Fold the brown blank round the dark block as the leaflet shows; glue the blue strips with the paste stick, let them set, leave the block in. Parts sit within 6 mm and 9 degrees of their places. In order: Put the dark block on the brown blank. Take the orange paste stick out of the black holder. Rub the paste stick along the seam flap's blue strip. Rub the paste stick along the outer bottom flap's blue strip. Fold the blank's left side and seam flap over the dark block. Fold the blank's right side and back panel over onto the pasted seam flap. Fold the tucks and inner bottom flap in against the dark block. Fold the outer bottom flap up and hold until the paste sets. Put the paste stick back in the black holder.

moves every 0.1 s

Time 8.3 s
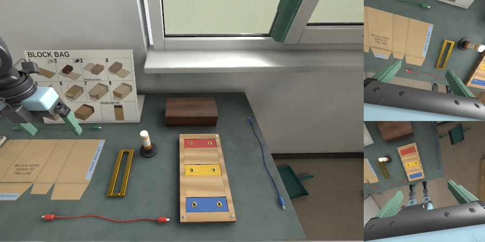C549 R542522306500600499600500500110e605502279 L411586318500600500600500500110e360538260 E500549

L458531504
L457533503
L457533503
L456533503
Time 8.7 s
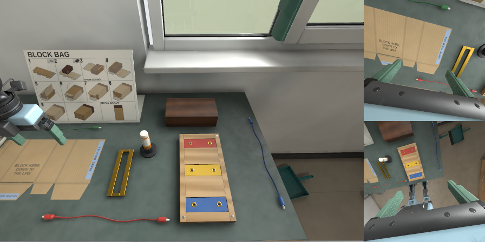C549 R542521306500600500600500500110e605502279 L392600319500600500600500500110e356543251 E500549

L457533504
L459534504
L463536503
L469537502
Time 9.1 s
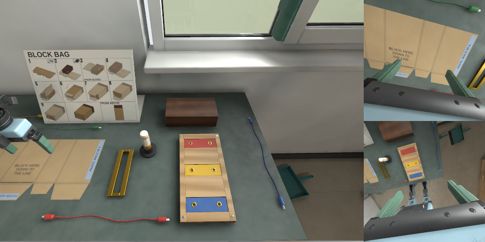C549 R542521306500600500600500500110e605502279 L375615321501600500600499500110e355546248 E500549

L481535501
L492531501
L498524500e503503507
L500516500
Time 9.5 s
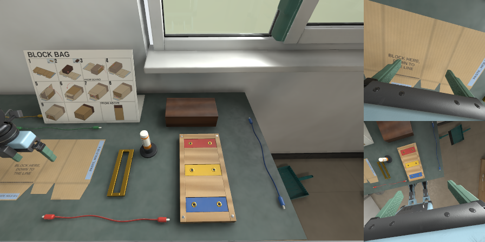C549 R542522306500600500600500500110e605502279 L369629321500600500600500500110e355550249 E500549

L500507500500500500500
hold
hold
hold
hold
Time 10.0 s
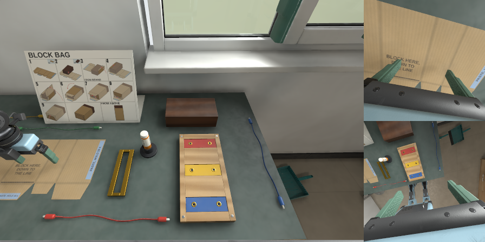C549 R542522306500600499600500500110e605502279 L369631322500600500600500500110e356550250 E500549

L500508500
L500516500
L500518500
L500515500
